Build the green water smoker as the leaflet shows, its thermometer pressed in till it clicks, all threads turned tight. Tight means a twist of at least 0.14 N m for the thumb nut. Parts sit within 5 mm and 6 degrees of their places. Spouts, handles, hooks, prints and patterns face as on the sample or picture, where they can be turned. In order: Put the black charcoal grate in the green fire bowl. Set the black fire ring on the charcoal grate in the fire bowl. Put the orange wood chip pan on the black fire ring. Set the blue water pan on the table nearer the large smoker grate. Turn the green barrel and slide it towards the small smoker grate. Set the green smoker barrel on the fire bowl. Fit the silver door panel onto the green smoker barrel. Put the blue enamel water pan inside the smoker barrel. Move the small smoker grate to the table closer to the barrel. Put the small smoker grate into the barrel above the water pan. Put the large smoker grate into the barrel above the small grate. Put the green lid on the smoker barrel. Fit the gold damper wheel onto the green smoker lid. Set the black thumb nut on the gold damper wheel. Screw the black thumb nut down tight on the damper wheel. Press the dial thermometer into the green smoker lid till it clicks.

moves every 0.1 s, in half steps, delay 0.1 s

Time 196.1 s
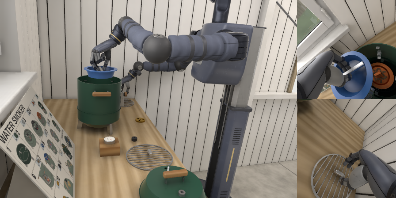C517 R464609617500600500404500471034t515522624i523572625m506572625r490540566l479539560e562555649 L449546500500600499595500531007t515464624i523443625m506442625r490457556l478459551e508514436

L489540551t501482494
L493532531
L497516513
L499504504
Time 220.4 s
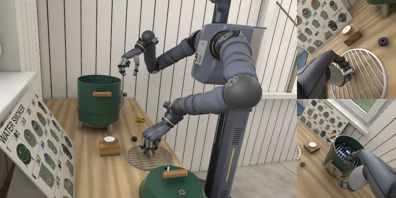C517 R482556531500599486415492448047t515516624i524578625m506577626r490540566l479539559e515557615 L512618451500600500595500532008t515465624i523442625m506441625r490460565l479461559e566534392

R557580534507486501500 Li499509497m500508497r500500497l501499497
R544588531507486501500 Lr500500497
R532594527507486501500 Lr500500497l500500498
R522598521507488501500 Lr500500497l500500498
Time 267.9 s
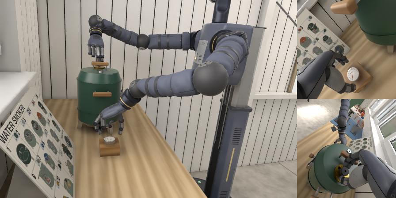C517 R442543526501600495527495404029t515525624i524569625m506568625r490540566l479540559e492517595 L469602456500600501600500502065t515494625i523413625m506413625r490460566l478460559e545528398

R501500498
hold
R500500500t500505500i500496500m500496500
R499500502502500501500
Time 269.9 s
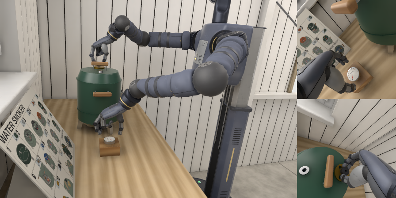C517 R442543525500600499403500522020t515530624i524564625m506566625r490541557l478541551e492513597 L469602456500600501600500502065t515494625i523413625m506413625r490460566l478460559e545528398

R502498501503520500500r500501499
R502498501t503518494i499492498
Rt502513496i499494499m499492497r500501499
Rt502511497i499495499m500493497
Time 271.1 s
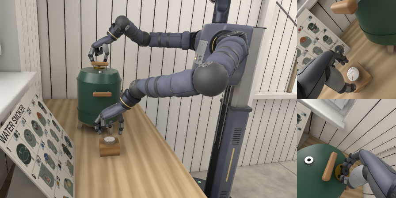C517 R442543526500600500402500480027t515527624i524568625m506569625r490543556l478542551e493514603 L469602456500600501600500502065t515494625i523413625m506413625r490460566l478460559e545528398

R500500500497396503500l501498505
R499500502496400502500i500501500r500499506l500500503
R499500502497404500500i500501501l500500502
R497500500497406500500r500499505l500500502
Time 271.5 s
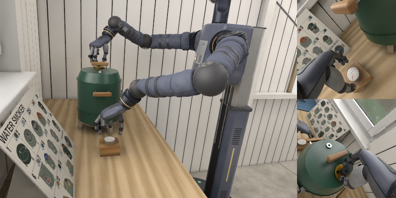C517 R442543526499600499443498418029t515525624i524568625m506569625r490541562l478540556e496517611 L469602456500600501600500502065t515494625i523413625m506413625r490460566l478460559e545528398

R500500500497406500500r500500502
R501500498497408500500r500500502l500500502
R500500497497424500500
R498498499499444502500
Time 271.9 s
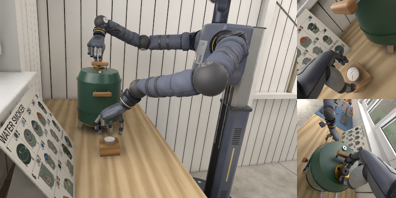C517 R442543526501600496508496400029t515525624i524569626m506569625r490540566l478540558e494519602 L469602456500600501600500502065t515494625i523413625m506413625r490460566l478460559e545528398

R502500501499468502500l501500501
R503500500
hold
hold
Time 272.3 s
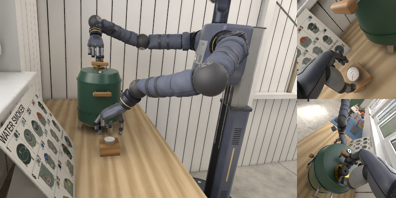C517 R442543526501600495527495404029t515525624i524569626m506568625r490540566l479540559e492517595 L469602456500600501600500502065t515494625i523413625m506413625r490460566l478460559e545528398

Rm500502501
hold
R500500500502498501500t500505500i500494499m500496500
R499500502504498501500i500494500m500495500
R499500502507500501500t500505500m500495500
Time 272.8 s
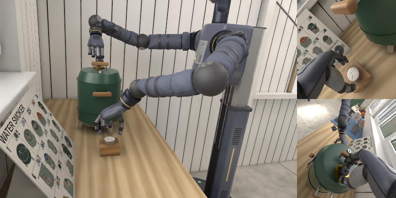C517 R442543526501600497528496404023t515528624i524565625m506566626r490540566l479540559e492517594 L469602456500600501600500502065t515494625i523413625m506413625r490460566l478460559e545528398

R499500502506502502500t501505499i499498499m500498499r500500499
R499500502504512501500t501513496i499494498m500494497r500500497l500500498
R499500502503542500500t502521492i498490496m500491495e510504542
R500500503500572500500r500500497l501500497
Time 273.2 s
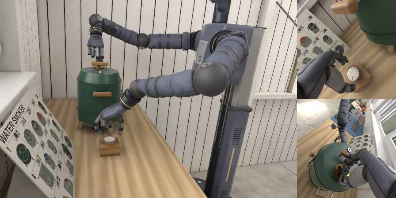C517 R442543526500600500520500402020t515530624i524565625m506565625r490540565l479540558e492516595 L469602456500600501600500502065t515494625i523413625m506413625r490460566l478460559e545528398

R502500501499588502500t502521493i498488496m499489496r500500497
R502498501500594500500r500500497l501500498
R503498500500596500500r500500497l500500498
R501500498500598500500r500500497l500500498
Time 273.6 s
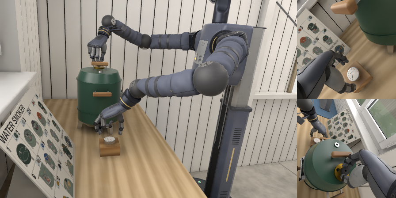C517 R442543526500600501456501410019t515530624i524564625m506564625r490540561l479540555e495518608 L470602456500600501600500502065t515494625i523413625m506413625r490460566l478460559e545528398

R501500498500602500500e496496492
R501498498500608500500i498489497r500501497l500501498
R501500498500614500500
R501500498500616500500e478478430
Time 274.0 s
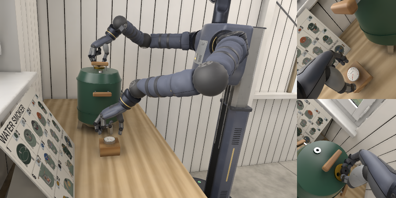C517 R442543526500600500403500477019t514530624i524564625m506564625r490541557l479541552e494515605 L469602456500600501600500502065t515494625i523413625m506413625r490460566l478460559e545528398

R501498498500602500500r499501499l500501499
R501498498500582500500
R501498498501550498500
Rr500502499l500500499
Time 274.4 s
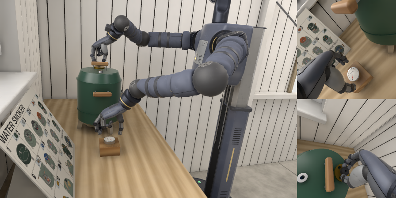C517 R442543525499600499406499534019t514530624i524564625m506564625r490542557l478542552e491513594 L469602456500600501600500502065t515494625i523413625m506413625r490460566l478460559e545528398

hold
R502498501500500500500
hold
Rt503517495i498491497m500492497
R502498501500504500500t501507498i499497499m500497499
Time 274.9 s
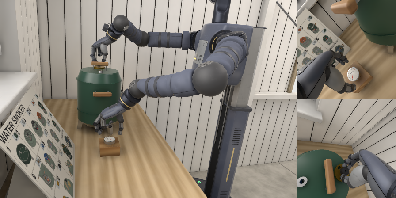C517 R442543525499600500407500537019t514530624i524564625m506564625r490543556l478542551e491513591 L469602456500600501600500502065t515494625i523413625m506413625r490460566l478460559e545528398

Rt500499500i500501500m500501500
R500500500500482500500t500498500i500502500m500502500e502492517
R500500500500452500500t500497500i500503500m500503500
R502500501500424500500
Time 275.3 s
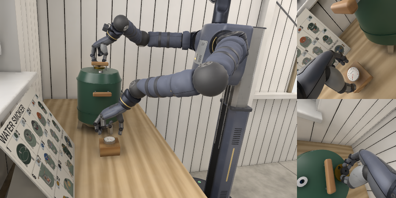C517 R442543525499600500404499529024t514527624i524566625m505566625r490543556l478542551e491512595 L469602456500600501600500502065t515494625i523413625m506413625r490460566l478460559e545528398

R502502501500404500500
R500500503499396502500t500499500i500501500r500498504l500499503
R500500503499394502500r500499503e523514563
R502500501497398503500t501499500m501501500r500498506l501498506
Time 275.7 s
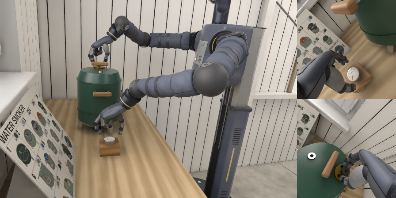C517 R442543526499600500405499469027t514526624i524568625m505568625r490543557l478541551e494515607 L469602456500600501600500502065t515494625i523413625m506413625r490460566l478460559e545528398

R500498500496402502500r500500504l501500503
R499502502497406500500r500500504l500500503
R497500500497406500500r500500502l500500502
R498500499497408500500r500500502
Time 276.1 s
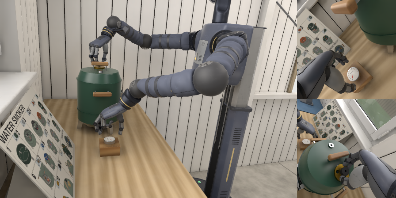C517 R442543526499600498459498409029t515525624i524568625m506569625r490541563l478540557e496518609 L469602456500600501600500502065t515494625i523413625m506413625r490460566l478460559e545528398

R498500499497410500500l501500501
R500500500499424502500r500499501l501500501
R501498498499444502500r500499501
R503500500499468502500r500499501
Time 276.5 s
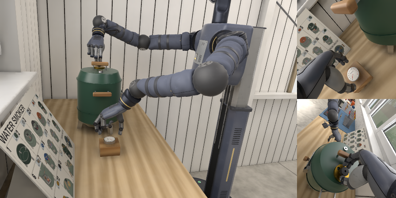C517 R442543526501600496513496401029t515525624i524568625m506569625r490541565l479540558e493518599 L469602456500600501600500502065t515494625i523413625m506413625r490460566l478460559e545528398

R503500500500486500500l500499501
hold
hold
Rm500502500
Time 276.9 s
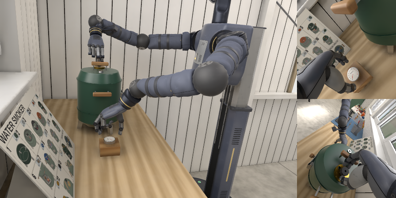C517 R442543526501600495528495404028t515525624i524568625m506568625r490540566l479539560e492517595 L469602456500600501600500502065t515494625i523413625m506413625r490460566l478460559e545528398

hold
Rm500502501
R498502499
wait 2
R500502500504500501500i500499500m500499500
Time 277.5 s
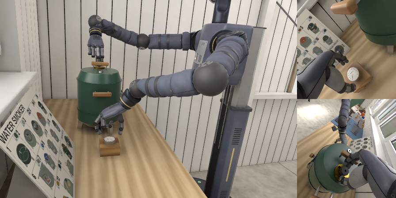C517 R442543526501600496528495404029t515525624i524568625m506569626r490540566l479539560e492517595 L469602456500600501600500502065t515494625i523413625m506413625r490460566l478460559e545528398

R500502500506500502500t500504500i500495500m500495500
R500500500506500502500m500495500
R500498500504506501500i500496500m500496500
R500500503503536500500m500498499e506500536
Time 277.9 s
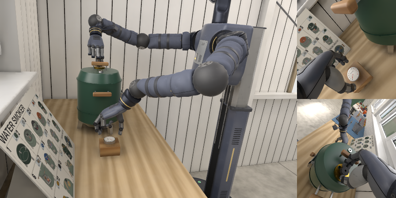C517 R442543525500600499526499404023t515527624i524565626m506565626r490540566l479539560e492516594 L469602456500600501600500502065t515494625i523413625m506413625r490460566l478460559e545528398

R500500503502568501500t501512497i499494498m500494497r500500498l500501498
R500500503500586500500t502520494i498491497m499490496r500500497l501500497
R500500503500594500500t503521493i498490496m499489495r500500497l501501497
R500500500500598500500t503521493i498489496m499488495r500500497l501501497
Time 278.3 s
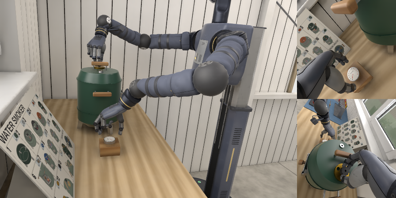C517 R442543526500600501468501405020t514529624i524564625m506564625r490540563l479539557e495517608 L470602456500600501600500502065t515494625i523413625m506413625r490460566l478460559e545528398

R501498498499598502500r500500497
R501498498499602502500i498489497m500489496r500500497l500500498e500500500
R501498498498606499500r500500497l500500498
R500498497498612499500
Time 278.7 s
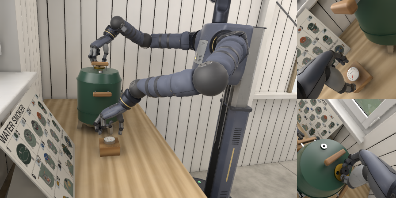C517 R442544526500600500417500445019t514529624i524564625m506564625r490540560l479540554e496516611 L469602456500600501600500502065t515494625i523413625m506413625r490460566l478460559e545528398

R500500497500616500500t504521493r500501498l500501498e476478428
R500498497502606501500
R500498497502588501500e483480426
R501498498501556498500r500501499l500501499
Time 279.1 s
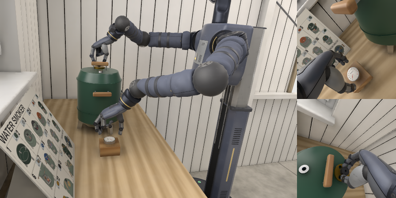C517 R442543526499600499402499521019t514529624i524563625m506564625r490541558l478541552e492513598 L469602456500600501600500502065t515494625i523413625m506413625r490460566l478460559e545528398

R501498498501524498500
hold
R502498501t505521493r499501499
hold
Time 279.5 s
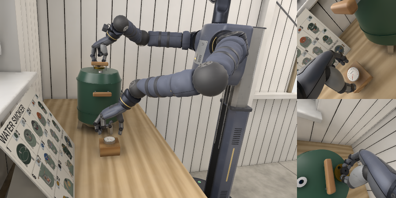C517 R442543525500600500407500538020t514529624i524564625m506564625r490542557l478542551e491512591 L469602456500600501600500502065t515494625i523413625m506413625r490460566l478460559e545528398

hold
hold
hold
R503496500
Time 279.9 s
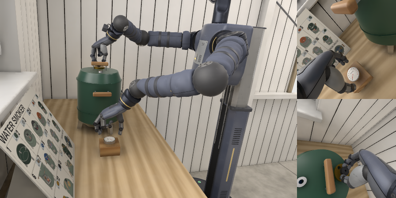C517 R442543525500600500407500538020t515529624i524564625m506564625r490542556l478542551e491512591 L469602456500600501600500502065t515494625i523413625m506413625r490460566l478460559e545528398

hold
hold
R500498500500502500500t503519494i498490497m500490496
Rt501509498i499496499m500496499
R502498501500480500500t500499500i500501500m500501500
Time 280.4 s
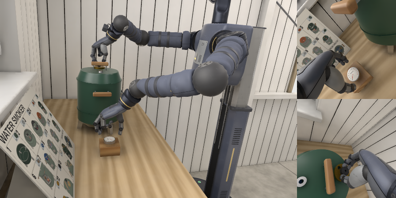C517 R442543525500600500408500538020t515529624i524564625m506564625r490542556l478542551e491512591 L469602456500600501600500502065t515494625i523413625m506413625r490460566l478460559e545528398

R502498501500450500500t500498500i500502500m500502500
R502500501499422502500t500498500i500503500m500503500
R502500501499402502500t500498500
R502500501499394502500i500502500e523512573
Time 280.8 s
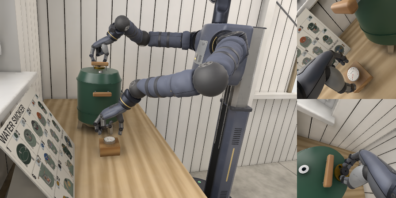C517 R442543525500600500400500505025t515527624i524567626m506566626r490542556l478542551e492513599 L469602456500600501600500502065t515494625i523413625m506413625r490460566l478460559e545528398

R502500501499394502500m500502500r500499502l500499501
R499500502497400503500r500500504l501498503
R499500502496404502500r500499503l501497504
R499500502497406500500r500499506l501499505
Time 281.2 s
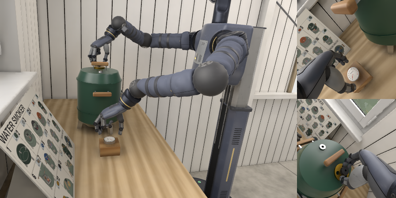C517 R442543526498600499425498434029t515525624i524569626m506569626r490542558l478541553e496516611 L469602456500600501600500502065t515494625i523413625m506413625r490460566l478460559e545528398

R499500502497406500500
R500500500497408500500r500499504l500500503
R498500499497410500500r500500502
R500500497499426502500r500500502l500500502
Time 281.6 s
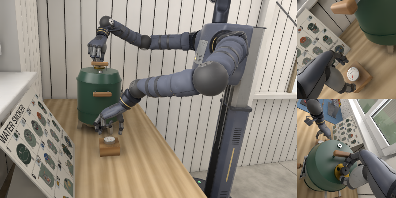C517 R442543526500600497485497401029t515525624i524569626m506569626r490540564l479539558e495519606 L469602456500600501600500502065t515494625i523413625m506413625r490460566l478460559e545528398

R501500498499446502500
R502500501500470500500
R502500501500488500500
Rm500501500
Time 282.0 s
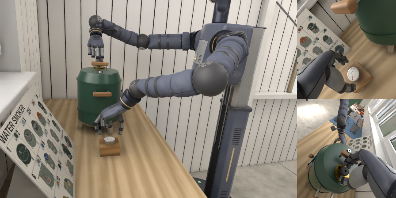C517 R442543526502600495527495404029t515525624i524569626m506568626r490540566l478539560e492517595 L469602456500600501600500502065t515494625i523413625m506413625r490460566l478460559e545528398

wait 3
Rm501501500
R498500499
hold
hold
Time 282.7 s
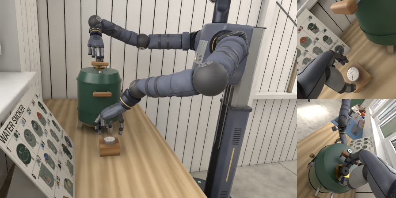C517 R442543526501600496528495404029t515525624i524569626m507569625r490540566l478539560e492517595 L469602456500600501600500502065t515494625i523413625m506413625r490460566l478460559e545528398

R500500500503500503500t500502500i500497500m500498500
R500500500506500502500t500504500i500494500m499495500
R500500500507500501500t500504500
R500500500504506501500t500504500i500499500m500496500
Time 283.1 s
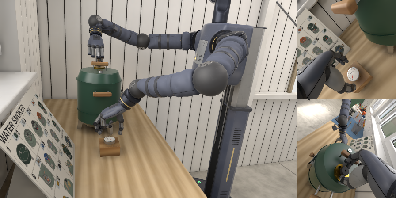C517 R442543525500600498528498404024t515527624i524566626m506566625r490540566l478539560e491516594 L469602456500600501600500502065t515494625i523413625m506413625r490460566l478460559e545528398

R499502502503536500500t500507498i499495498m500497498r500500499l501500499e508502538
R499502504502568501500t501516495i499491497m500494497r500500497l501500497
R500500503500586500500
R502500501500594500500t503517495i498489497m499492497r500500497l501500497
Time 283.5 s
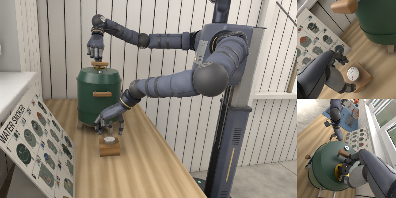C517 R442543526500600501502501400021t514529624i524565625m506565625r490540565l479539558e493517601 L469602456500600501600500502065t515494625i523413625m506413625r490460566l478460559e545528398

R502500501500598500500t504519494m499491496r500500497
R501500498499598502500i498488496m499490496l500500498
R501500498499600502500r500500497l500500498e500498500
R501500498500606500500t503520493m500492497l500500498
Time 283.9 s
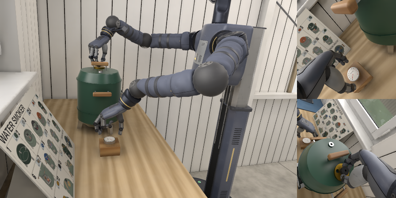C517 R442543526500600501436500423020t514530624i524565625m506564624r490540561l479539555e496515611 L469602456500600501600500502065t515494625i523413625m506413625r490460566l478460559e545528398

R501500498498612499500r500501497l500501498
R501500498500616500500
R500498497500606500500e478480423
R498498499501588498500r500501498l500501498
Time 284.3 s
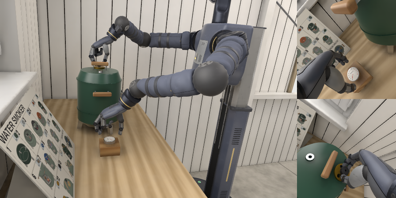C517 R442544526500600499400500504019t514530624i524564625m506564625r490541558l478540553e492513598 L469602456500600501600500502065t515494625i523413625m506413625r490460566l478460559e545528398

R500498500503556500500
R502498501503524500500t505519494r500501499l500501499
R502498501t504513496i498492498m500495498r499502499
hold
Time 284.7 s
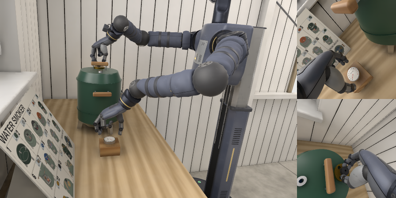C517 R442543525499600500407499537020t514530624i524564625m506564625r490542556l478541551e491512592 L469602456500600501600500502065t515494625i523413625m506413625r490460566l478460559e545528398

hold
Ri499491497
Rt502509498i499494499m500497499
R500500500500504500500t500502500i500499500m500499500
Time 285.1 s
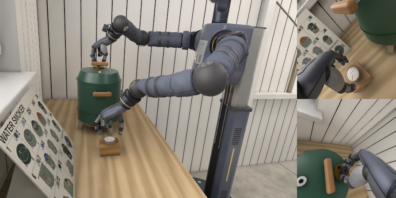C517 R442543526500600500407500537020t515529624i524565625m506564625r489543556l478542551e491512591 L469602456500600501600500502065t515494625i523413625m506413625r490460566l478460559e545528398

R500500500500498500500t500499500i500501500m500501500
R501500498500474500500t500498500i500503500m500502500
R502500501500444500500t500498500i500503500m500503500e510500554
R502500501499418502500
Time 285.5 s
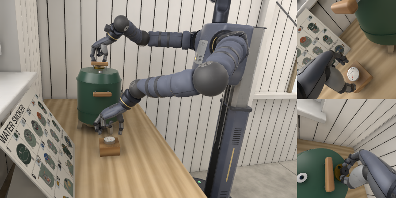C517 R442543525500600501403500525025t515527624i524567626m506566625r489543556l478542551e491512593 L469602456500600501600500502065t515494625i523413625m506413625r490460566l478460559e545528398

R502500501499400502500
R502500501499394502500t500499500m500501500r500499502l500500503
R502500501499394502500r500498506l500499504e519512552
R499500502497400500500t500499500m500501500r500499504l501498506
